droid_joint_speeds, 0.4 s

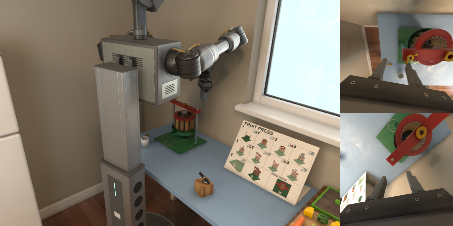R joints 104 10 -121 101 -59 9 -139, 500 -100 1091, 0 1 -100, 67 74 0, 54. L joints 100 21 -123 102 -59 3 -35, 506 180 1050, 0 0 -100, -41 -91 0, 50. Torso joints 925. Base. Camera -875 -874 1667, 73 55 -40, 61 -80 1

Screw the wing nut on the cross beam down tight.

[0.00, 0.00, 0.00, 0.00, 0.00, 0.00, -0.01, 0.51, -0.03, -0.05, 0.01, -0.31, -0.01, 0.14, -0.05, 0.55, 0.000, 0.000, 0.000, 0.000]
